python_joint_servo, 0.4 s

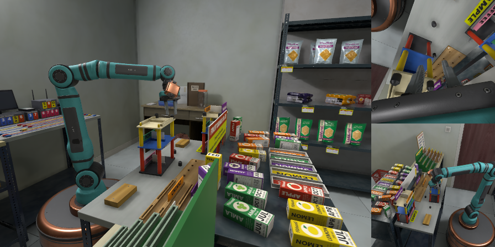R joints -64 -12 105 -18 83 76, 342 412 247, 31 -7 -95, 19 98 -1, 38. Base. Camera 1304 -169 458, -79 56 -24, 57 82 1
arm.servo_j([-1.109, -0.203, 1.824, -0.312, 1.444, 1.331])
arm.gripper.move(0.038)
base.move(0.000, 0.000, 0.000)

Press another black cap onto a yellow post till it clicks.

arm.servo_j([-1.048, -0.167, 1.889, -0.113, 1.340, 0.965])
arm.gripper.move(0.046)
